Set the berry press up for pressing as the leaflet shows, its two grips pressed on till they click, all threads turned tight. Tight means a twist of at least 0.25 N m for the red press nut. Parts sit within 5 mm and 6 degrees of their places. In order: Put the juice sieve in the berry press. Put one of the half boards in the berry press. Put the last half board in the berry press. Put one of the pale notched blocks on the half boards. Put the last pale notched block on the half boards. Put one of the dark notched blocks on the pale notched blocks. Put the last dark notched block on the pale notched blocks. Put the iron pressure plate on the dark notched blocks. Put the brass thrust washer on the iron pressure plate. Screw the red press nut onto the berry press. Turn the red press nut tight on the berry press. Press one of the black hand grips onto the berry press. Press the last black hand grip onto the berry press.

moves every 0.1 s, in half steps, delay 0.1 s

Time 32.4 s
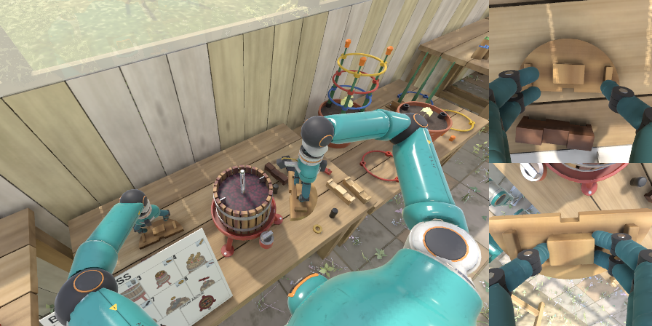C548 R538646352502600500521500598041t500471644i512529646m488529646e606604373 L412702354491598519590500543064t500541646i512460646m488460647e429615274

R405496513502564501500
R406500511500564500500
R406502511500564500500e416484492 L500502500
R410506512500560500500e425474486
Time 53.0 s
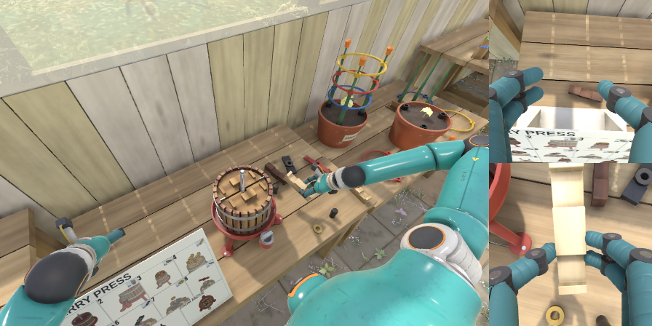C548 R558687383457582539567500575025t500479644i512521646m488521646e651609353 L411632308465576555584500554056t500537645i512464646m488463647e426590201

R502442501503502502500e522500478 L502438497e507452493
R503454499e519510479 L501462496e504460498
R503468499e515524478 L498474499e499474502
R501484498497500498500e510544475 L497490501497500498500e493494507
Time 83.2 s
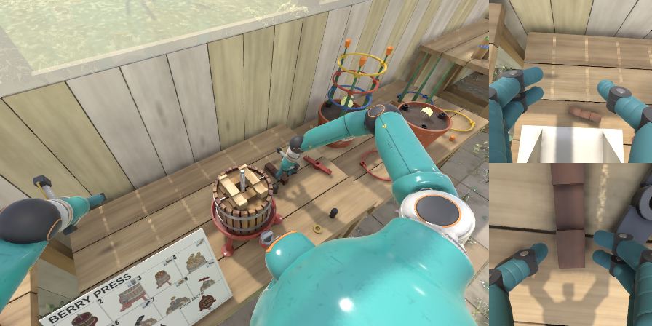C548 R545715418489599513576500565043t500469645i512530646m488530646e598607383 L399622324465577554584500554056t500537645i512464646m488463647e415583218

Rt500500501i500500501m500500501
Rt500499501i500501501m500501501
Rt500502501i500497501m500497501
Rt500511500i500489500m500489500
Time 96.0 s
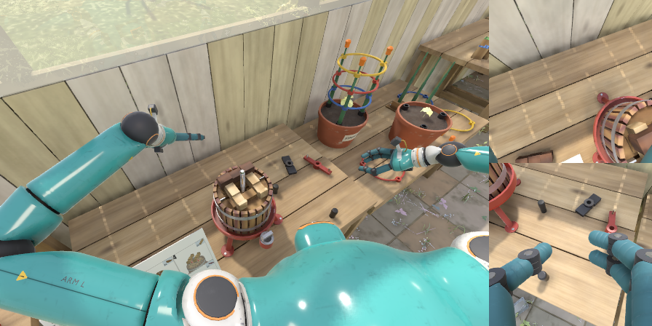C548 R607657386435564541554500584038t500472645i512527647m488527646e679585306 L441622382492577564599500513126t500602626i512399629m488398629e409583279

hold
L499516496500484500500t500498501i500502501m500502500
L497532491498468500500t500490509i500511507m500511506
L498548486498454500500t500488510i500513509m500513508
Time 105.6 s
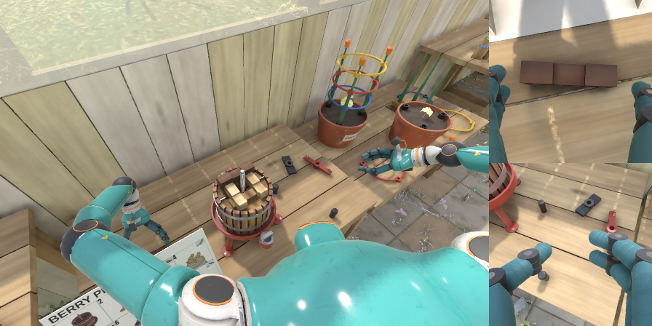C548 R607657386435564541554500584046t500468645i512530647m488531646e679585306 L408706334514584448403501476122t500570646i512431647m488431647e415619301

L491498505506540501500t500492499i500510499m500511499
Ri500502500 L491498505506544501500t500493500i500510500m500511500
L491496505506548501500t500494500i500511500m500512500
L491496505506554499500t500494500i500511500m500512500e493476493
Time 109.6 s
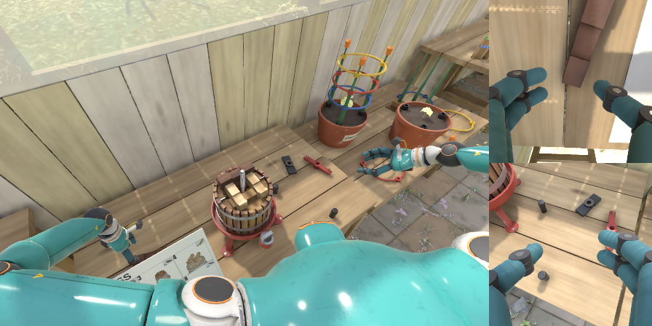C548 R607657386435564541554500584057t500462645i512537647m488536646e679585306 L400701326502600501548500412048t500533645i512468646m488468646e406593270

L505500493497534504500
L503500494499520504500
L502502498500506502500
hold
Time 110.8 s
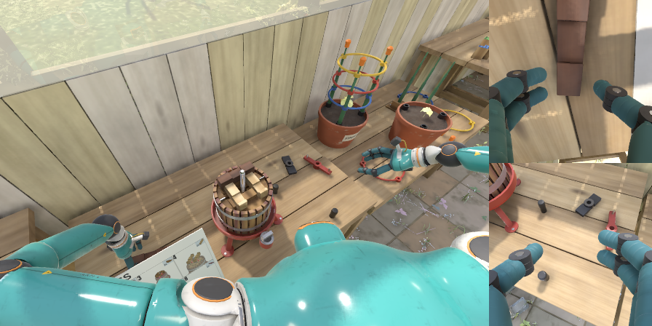C548 R607657386435564541554500584057t500462645i512537647m488536646e679585306 L401711325501600500531500405048t500533645i512468646m488468646e406598273

L500530500t500493499i500505500m500504500e501512518
L500526502t500498500i500502500m500502500e500516510
L500518498t500491498i500506499m500506499
L500506500t500502500i500499500m500500501
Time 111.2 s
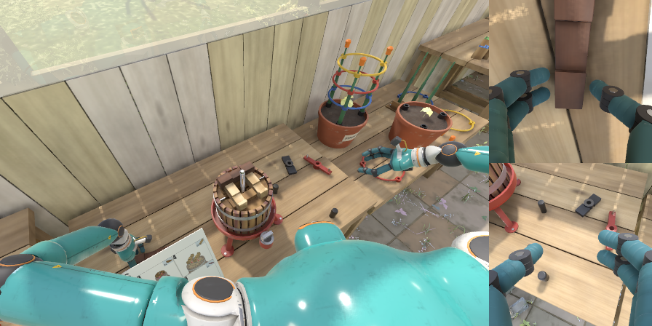C548 R607657386435564541554500584057t500462645i512537647m488536646e679585306 L401717325500600500531500405040t500528645i512471646m488471646e406601276

Lt500502501m500499501
Lt500498501i500503501m500502501
Lt500490501i500511501m500511500
Lt500494499i500505500m500506499
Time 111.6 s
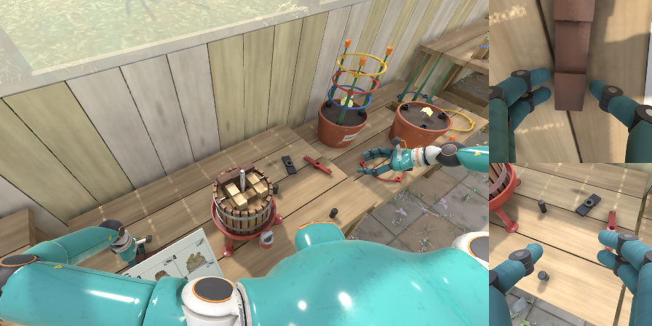C548 R607657386435564541554500584057t500462645i512537647m488536646e679585306 L401717325500600500531500405033t500525645i512475647m488474647e406601276

Lt500498500i500502500m500503500
Lt500494499i500505499m500504499
Lt500484494i500513496m500512496
Lt500475489i500520493m500519493
Lt500474488i500521492m500521492
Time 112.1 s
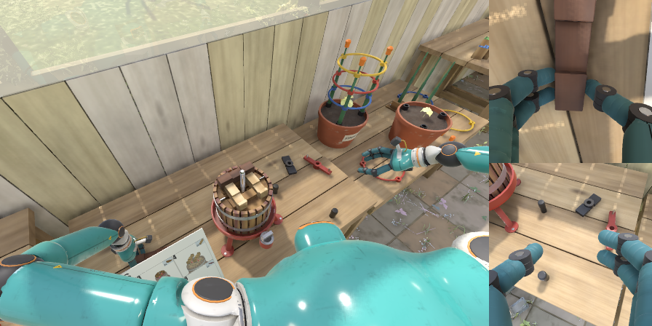C548 R607657386435564541554500584057t500462645i512537647m488536646e679585306 L401717325500600500531500405026t500521645i512478647m488478646e406601276

L500498500i500521492
L500484500
L500468500
L500458500
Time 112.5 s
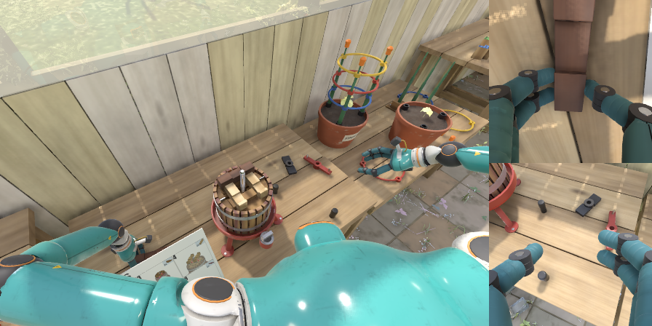C548 R607657386435564541554500584057t500462645i512537647m488536646e679585306 L401715325500600500531500405025t500520645i512478646m488478646e406599275

L500460500
L500474502
hold
hold
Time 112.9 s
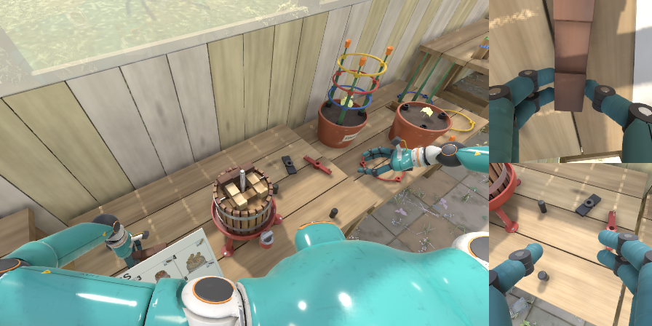C548 R607657386435564541554500584057t500462645i512537647m488536646e679585306 L401708325500600500531500405025t500520645i512478646m488478646e406596272

hold
L500474498
L500446498
L500418500
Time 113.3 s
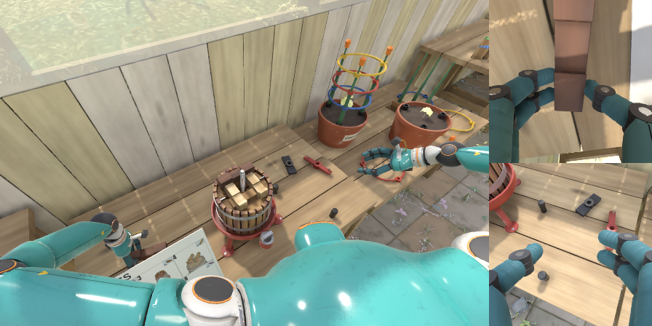C548 R607657386435564541554500584057t500462645i512537647m488536646e679585306 L401702325500600500531500405025t500520645i512478646m488478646e406593270

L502404500
L500396500
L500394500
L500392500
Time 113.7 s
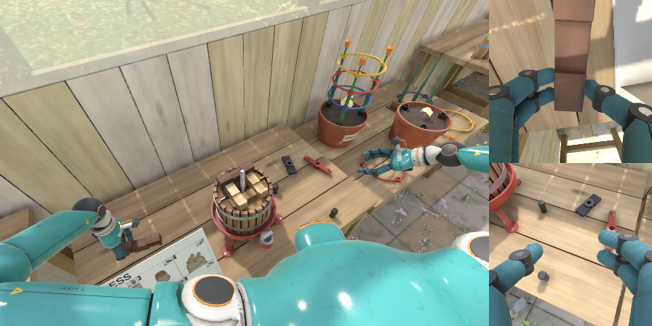C548 R607657386435564541554500584057t500462645i512537647m488536646e679585306 L401681325500600500531500405025t500520645i512478646m488478646e408582261

L500392500
L500394500
L500394500
L500394500
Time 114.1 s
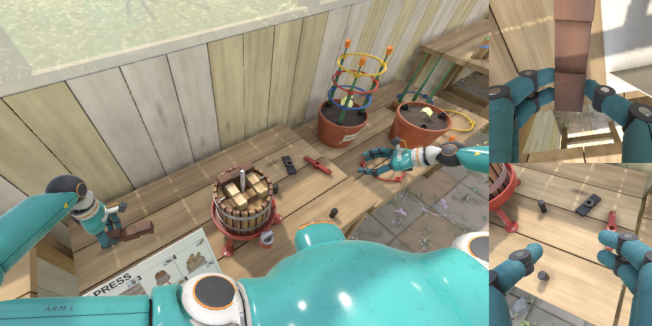C548 R607657386435564541554500584057t500462645i512537647m488536646e679585306 L401657325500600500531500405025t500520645i512478646m488478646e411576254

L500394500500500500500e507492479
L500398500e504498484
L500406500
L498424500
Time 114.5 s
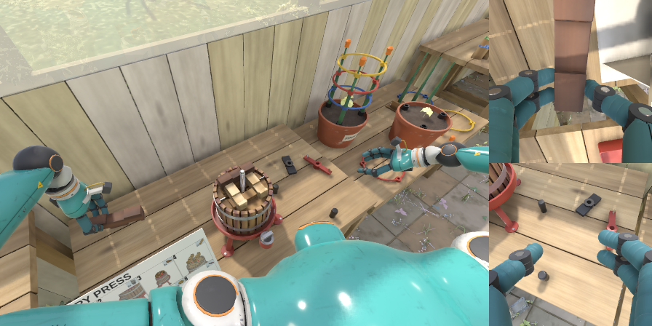C548 R607657386435564541554500584057t500462645i512537647m488536646e679585306 L401635325500600500531500405025t500520645i512478646m488478646e413574251

L500444500
L502470500
L500490500
hold
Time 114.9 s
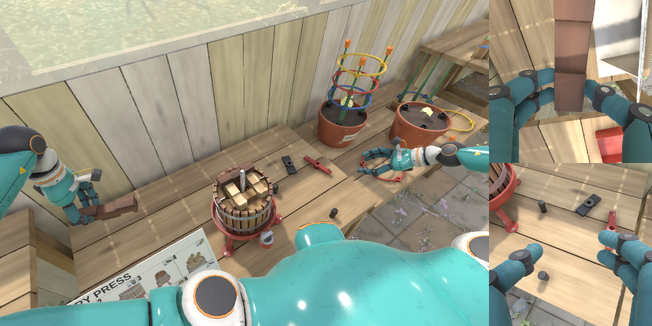C548 R607657386435564541554500584057t500462645i512537647m488536646e679585306 L401628325501600500531500405025t500520645i512478646m488478646e413574251

hold
B500500501
B500500509
B500500522
B500500538
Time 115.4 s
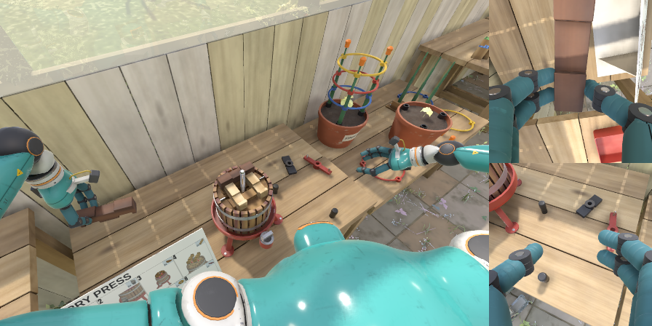C548 R604657388434564539551500586057t500462645i512537647m488536646e678585309 L399628321500600500534500406025t500520645i512478646m488478646e413574247

B500500552
B499500562
B499499568
B499499570
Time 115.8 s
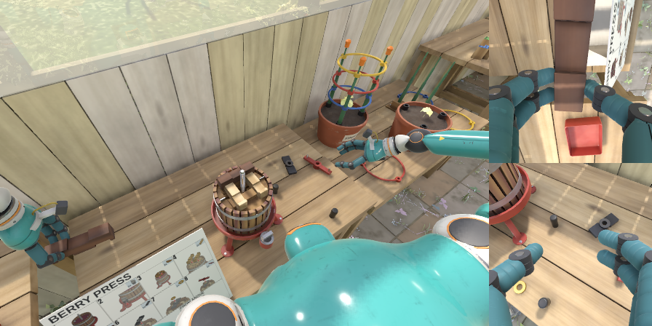C548 R581657396428564527535500594057t500462645i512537647m488536646e668585332 L392628294500600500550500413025t500520645i512478646m488478646e419574223

B500500568
B500500563
B500500554
B500500541
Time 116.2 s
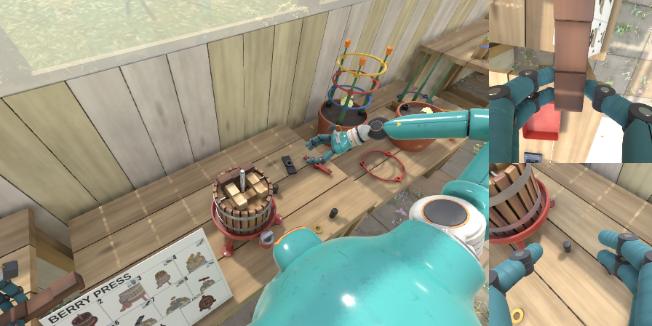C548 R556657400425564513517500599057t500462645i512537647m488536646e653585354 L389628264500600501566500424025t500520645i512478646m488478646e429574200

B500500526
B499500511
hold
hold
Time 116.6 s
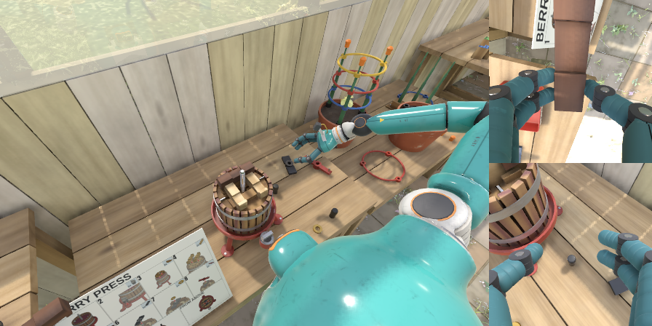C548 R550657400424564509512500599057t500462645i512537647m488536646e649585358 L390628256500600501569500428025t500520645i512478646m488478646e432574194

Lt500476489i500522491
hold
hold
hold
R500502500 L500502500
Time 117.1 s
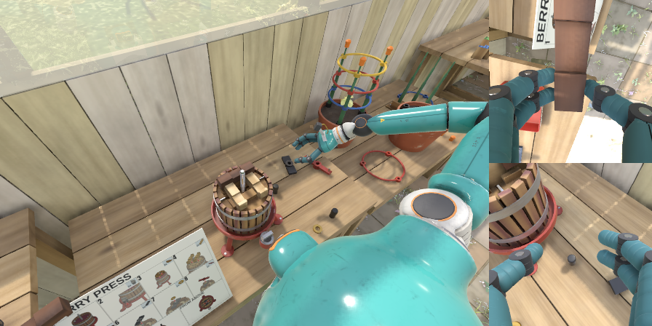C548 R550657400424564510512500599057t500462645i512537647m488536646e649585358 L390628256500600500569500428025t500520645i512479646m488479646e432574194

R500520500498500499500e499516504 L499516502498500499500e502498508
R500544500497500498500e499534509 L498538503497500498500e507496519
R501558498e496540509 L499552504497500498500e515496525
R500544500e494528505 L501544503e524494521
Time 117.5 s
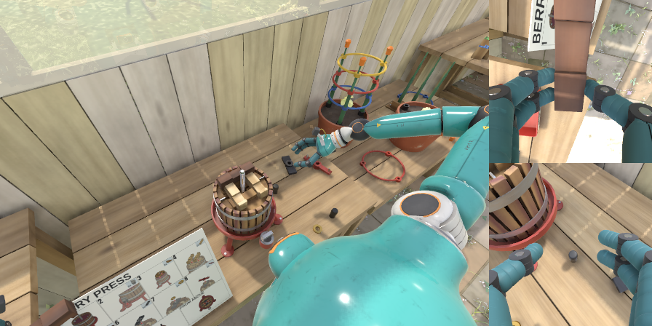C548 R550666400425566508512502599057t500462645i512537647m488536646e649591360 L389636257502600498569497428025t500520645i512479646m488479646e433574198

R500530500e492516502 L503532499e529496517
R499516502503500502500e489504495 L502520497503500502500e528508512
R499500502503500502500 L502504497503500502500e520512499
R498492499 L499494497504500501500
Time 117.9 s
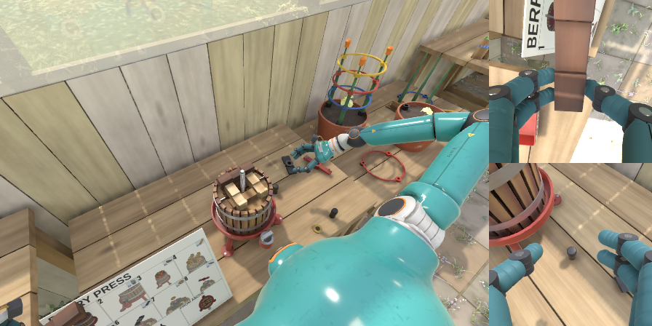C548 R550671400425565509512501599057t500462645i512537647m488536646e647593360 L390641257501600499569499428025t500520645i512479646m488479646e438575200

R499490502
R500506500499500502500 L500504500
hold
R500502500500500500500 L502502501
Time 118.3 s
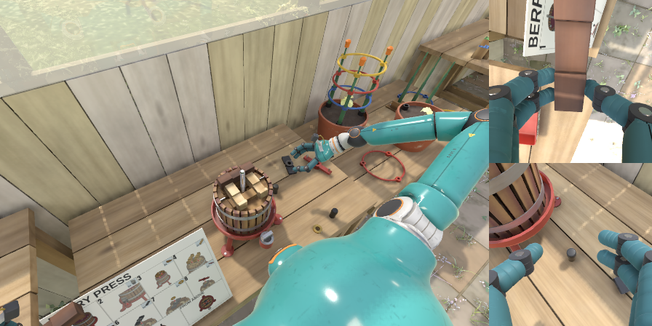C548 R550670400424564509512500599057t500462645i512537647m488536646e647593360 L390640256501600501569500428025t500520645i512479646m488479646e439575200

L517502514500502500500e496510495
L536502532502502501500e493516493
L552500548501502503500
L561500556501504503500
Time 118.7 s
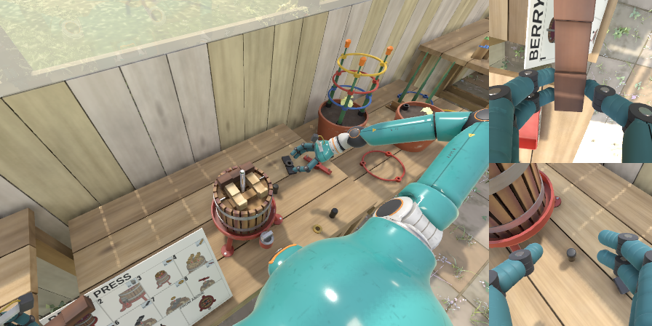C548 R550670400424564510512500599057t500462645i512537647m488536646e647593359 L397640262499600501568501427025t500520645i512479646m488479646e438577199

L570502564502504501500
L577502569504504501500
L577502572504504501500
L577500572503504502500
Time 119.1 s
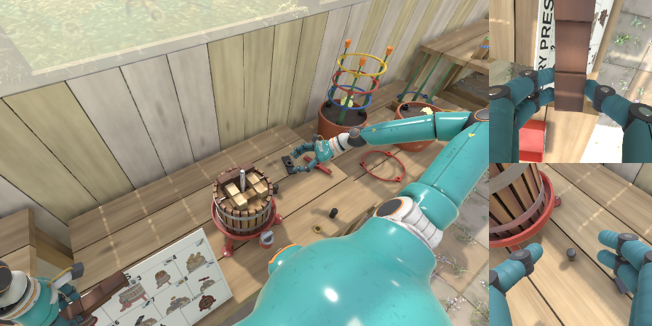C548 R550670400424564510512500599057t500462645i512537647m488536646e647593359 L412640277498600503566504425025t500520645i512479646m488479646e433579203

L579500573503504502500
L579500573504504501500
L577502572504504501500
L577502572504504501500e419600616
